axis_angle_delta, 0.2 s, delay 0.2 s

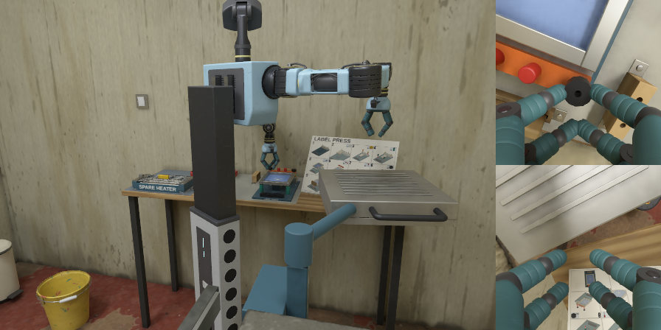R 387 -385 1216, 0 0 -100, -35 94 0, 21, tips 19 -18 131, 19 18 131, -19 18 131, -19 -18 131. L 433 279 947, 0 0 -100, -85 53 0, 18, tips 20 16 130, 19 -18 131, -19 -5 126, -19 4 126. Base. Camera -789 -1119 1426, 59 77 -25, 79 -61 -2

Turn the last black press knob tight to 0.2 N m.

right position: 0.0 0.0 0.0; gripper: 2.0; thumb: 0.0 0.1 0.0; index: 0.0 0.0 0.0; middle: 0.0 0.0 0.0; ring: 0.0 0.1 0.0
left position: -0.1 0.0 0.1; rotation: 0.02 0.00 1.00 5.7; gripper: 1.5; thumb: 0.0 0.2 0.0; index: 0.0 -0.1 0.0; middle: 0.0 -0.1 0.0; ring: 0.0 0.2 0.0
base: 0.0 0.0 0.0
